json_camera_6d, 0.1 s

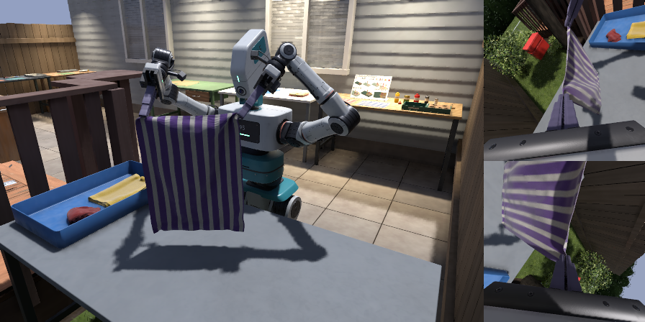R -314 -148 1032, -11 86 -49, 6 -49 -87, 2. L 0 -151 1031, -57 80 -19, -17 11 98, 2. Base. Camera 739, -1 -93 -37
{"right": {"position": [-0.314, -0.148, 1.032], "rotation": [0.993, 0.122, -0.005, 0.056, -0.487, -0.872], "gripper": 0.002}, "left": {"position": [0.000, -0.151, 1.031], "rotation": [-0.807, -0.587, -0.068, -0.166, 0.114, 0.980], "gripper": 0.002}, "base": [0.000, 0.000, 0.000]}

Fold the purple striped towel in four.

{"right": {"position": [-0.314, -0.148, 1.032], "rotation": [0.993, 0.122, -0.006, 0.055, -0.487, -0.871], "gripper": 0.000}, "left": {"position": [0.000, -0.151, 1.031], "rotation": [-0.806, -0.588, -0.067, -0.165, 0.114, 0.980], "gripper": 0.000}, "base": [0.000, 0.000, 0.000]}
